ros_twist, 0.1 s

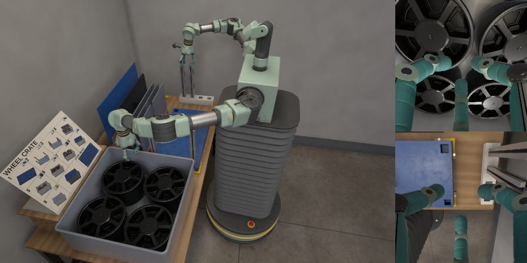R 531 -425 1047, 17 2 -99, -44 -90 -9, 48, tips 0 -32 147, 28 16 147, -28 16 146. L 584 356 948, 0 0 -100, -76 -65 0, 29, tips 0 23 146, 20 -11 147, -20 -11 147. Base. Camera 8 1088 1892, 21 -70 -68, -96 -26 -3

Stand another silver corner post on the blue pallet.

right_twist: {linear: {x: -0.005, y: -0.227, z: -0.005}, angular: {x: 0.00, y: 0.00, z: 0.00}}
right_gripper: {position: 0.048}
right_thumb: {thumb_x: 0.000, thumb_y: 0.000, thumb_z: 0.000}
right_index: {index_x: 0.000, index_y: 0.000, index_z: 0.000}
right_middle: {middle_x: 0.000, middle_y: 0.000, middle_z: 0.000}
left_twist: {linear: {x: 0.000, y: 0.000, z: 0.000}, angular: {x: 0.00, y: 0.00, z: 0.00}}
left_gripper: {position: 0.030}
left_thumb: {thumb_x: 0.000, thumb_y: 0.000, thumb_z: 0.000}
left_index: {index_x: 0.000, index_y: 0.000, index_z: 0.000}
left_middle: {middle_x: 0.000, middle_y: 0.000, middle_z: 0.000}
cmd_vel: {linear: {x: 0.000, y: 0.000}, angular: {z: 0.00}}
